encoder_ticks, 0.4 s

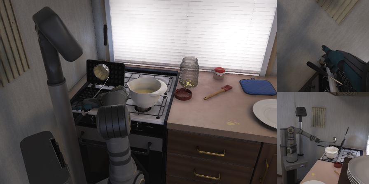R joints -35 -9 29 123 72 59 -92, 61 392 67, -33 23 -92, -46 81 37, 0, tips 53 81 66, 19 39 47, 4 39 46. Torso joints 425. Camera -168 -510 730, 42 74 -52, 86 -50 -3
1650,1949,2374,3444,2872,2719,1004,0,53,81,66,19,39,47,4,39,46,425

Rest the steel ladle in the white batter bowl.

1629,1937,2390,3389,2959,2731,1229,0,54,80,67,20,41,46,4,42,44,425
